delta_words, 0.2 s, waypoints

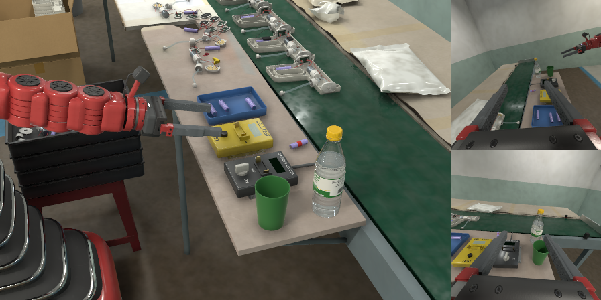R -41 616 948, 93 26 24, 25 0 -97, 80. L -15 513 1518, 50 19 -85, -87 12 -48, 80. Camera 862, -1 59 81, 100 2 0

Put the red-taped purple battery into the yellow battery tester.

R right 19 up 9 away 23 tipnear 1 ccw 1 tipleft 2 L right 0 tipaway 0
